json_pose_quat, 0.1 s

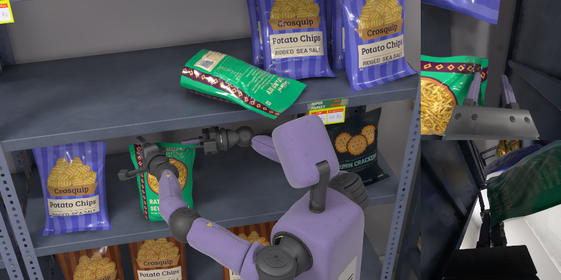R 538 -94 1206, 68 73 -3, -16 11 -98, 2. L 628 2 1215, 94 -34 -8, 6 -6 100, 34. Camera -456 900 2249, 54 -60 -59, -76 -64 -4
{"right": {"position": [0.538, -0.094, 1.206], "rotation": [0.669, -0.640, 0.326, -0.193], "gripper": 0.002}, "left": {"position": [0.628, 0.002, 1.215], "rotation": [0.547, 0.609, 0.412, 0.401], "gripper": 0.034}}

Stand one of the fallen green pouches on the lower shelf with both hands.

{"right": {"gripper": 0.000}, "left": {"position": [0.610, 0.009, 1.220], "rotation": [0.548, 0.608, 0.412, 0.400]}}
